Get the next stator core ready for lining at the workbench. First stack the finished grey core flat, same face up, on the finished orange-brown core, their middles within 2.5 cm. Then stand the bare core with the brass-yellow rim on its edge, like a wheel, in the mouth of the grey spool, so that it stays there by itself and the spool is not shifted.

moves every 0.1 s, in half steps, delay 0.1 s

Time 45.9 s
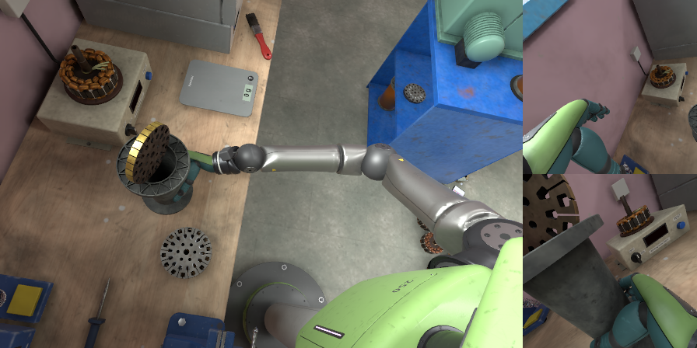C568 R464691313433536435430500572087t515498625i521602625m504598626r488598621l473598605e599674328 L421589275500600500570500429096t515512623i521394624m504394625r487393622l472396602e452565177

Rt501527501i500487503m500498500
Ri500488503
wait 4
R501500502
R502500503
R504500505
R505500506
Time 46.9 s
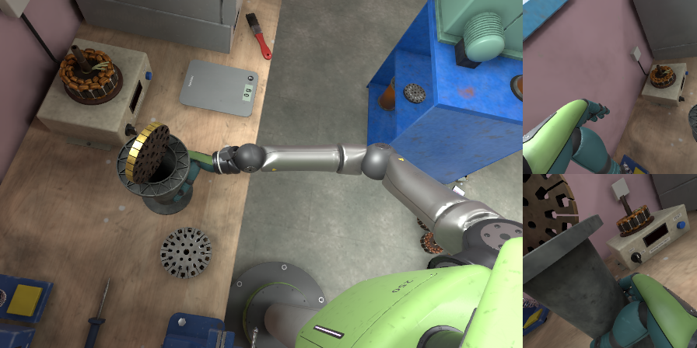C568 R464691313433536435430500572086t515498625i521601626m504597626r488598621l473598605e599673328 L421589275500600500570500429096t515512623i521394624m504394625r487393622l472396602e452565177

R509500508
R509500508
R509500508
R508500507
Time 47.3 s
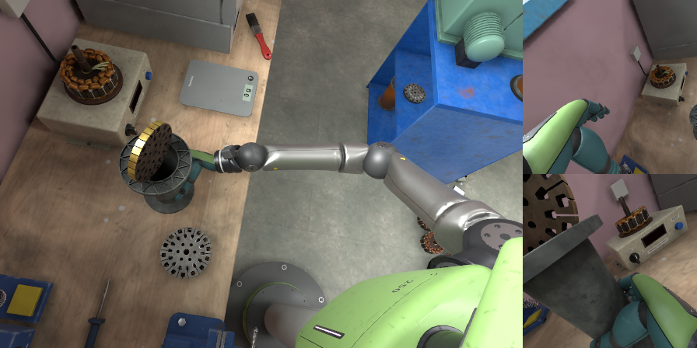C568 R465691314433536435430500572086t515498625i521601626m504597626r488598621l473598605e600673328 L421589275500600500570500429096t515512623i521394624m504394625r487393622l472396602e452565177

R508500507
R505500506
R505500506
hold
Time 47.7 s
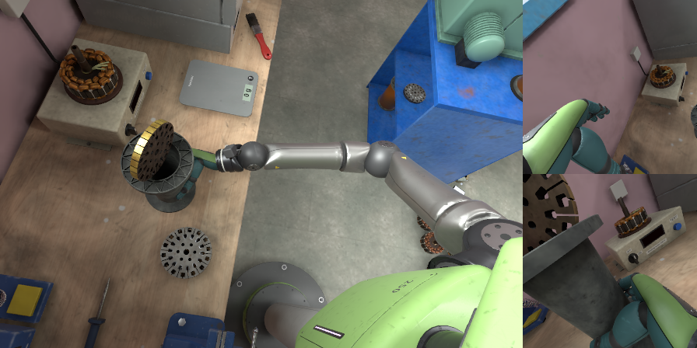C568 R466691315433536435430500572086t515498625i521601626m504597626r488598621l473598605e600672329 L421589275500600500570500429096t515512623i521394624m504394625r487393622l472396602e452565177

Rt499526500i500487502m500497500
hold
hold
Rt499524500i500490502m500495500
Rt499516501i500493502m500496501
